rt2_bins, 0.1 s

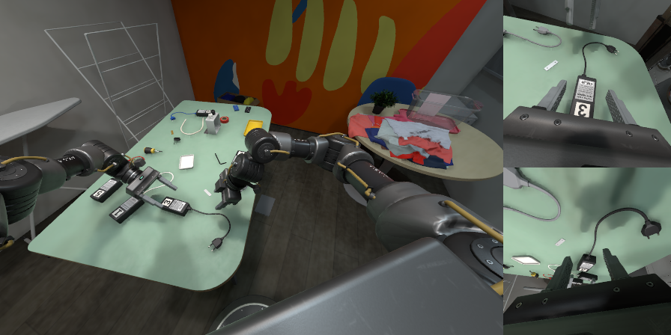R 495 -20 90, 24 49 -84, -97 13 -20, 57. L 576 162 78, -48 -66 -58, -81 59 0, 74. Base. Head -19 46. Camera 127 -26 612, 66 -22 -72, -32 -95 0

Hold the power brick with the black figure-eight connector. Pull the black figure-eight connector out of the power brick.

0 131 138 126 123 136 116 180 128 128 128 128 128 128 83 128 128 128 128 128
